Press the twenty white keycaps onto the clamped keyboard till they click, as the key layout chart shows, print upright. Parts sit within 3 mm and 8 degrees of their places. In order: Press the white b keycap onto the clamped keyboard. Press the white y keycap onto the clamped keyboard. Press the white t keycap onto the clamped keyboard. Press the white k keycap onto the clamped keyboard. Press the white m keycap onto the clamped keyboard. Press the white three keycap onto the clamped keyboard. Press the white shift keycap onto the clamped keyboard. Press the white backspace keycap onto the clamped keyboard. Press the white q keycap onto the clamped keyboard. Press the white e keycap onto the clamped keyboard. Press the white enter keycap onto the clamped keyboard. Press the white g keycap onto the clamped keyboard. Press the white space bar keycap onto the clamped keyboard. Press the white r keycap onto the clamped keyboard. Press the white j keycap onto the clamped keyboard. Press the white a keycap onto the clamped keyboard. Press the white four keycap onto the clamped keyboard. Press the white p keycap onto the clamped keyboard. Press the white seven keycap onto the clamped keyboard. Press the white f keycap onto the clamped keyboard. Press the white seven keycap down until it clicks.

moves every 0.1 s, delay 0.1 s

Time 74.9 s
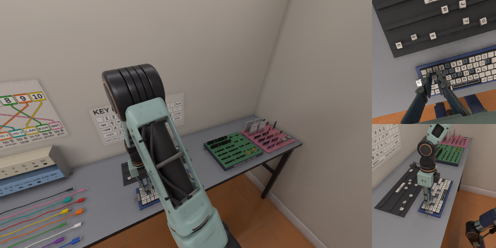C534 R446664353500600500590500543015e474524310

R500505500
R499509500
R499507500
R500503500500500500510
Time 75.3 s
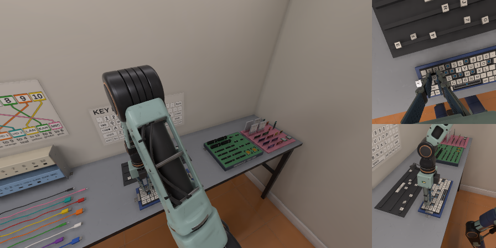C534 R446666353500600500590500543015e473525311

R500501500500500500505
R500500500
hold
hold
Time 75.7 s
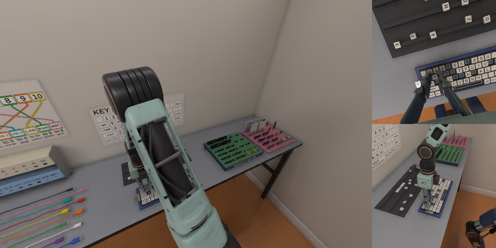C534 R446667353500600499590500543020e473525311

R502497497
R503494495500500500490
R502495496500500500488
hold
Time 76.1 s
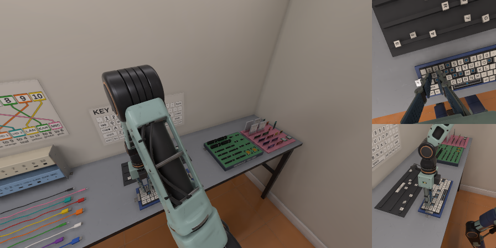C534 R447666352500600500590500543015e474524310

hold
R500501500
R500508500
R500515500
